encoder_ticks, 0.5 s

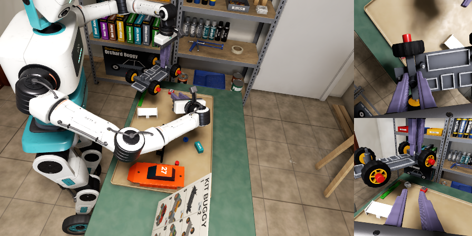R joints 73 31 -81 63 -36 69 -81, 532 -11 169, -18 90 -40, 98 15 -11, 26. L joints 91 37 -78 91 -90 102 12, 498 190 204, 0 1 -100, -67 -74 -1, 17. Torso joints 388. Base. Camera 334 -836 901, 17 67 -72, 98 -15 9
2874,2398,1129,2763,1639,2830,1122,26,3078,2473,1160,3084,1028,3213,2179,17,388,0,0,2048

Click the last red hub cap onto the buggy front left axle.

3057,2530,937,2938,1374,2847,1421,26,3059,2497,1162,3157,1035,3205,2763,0,388,0,0,2048
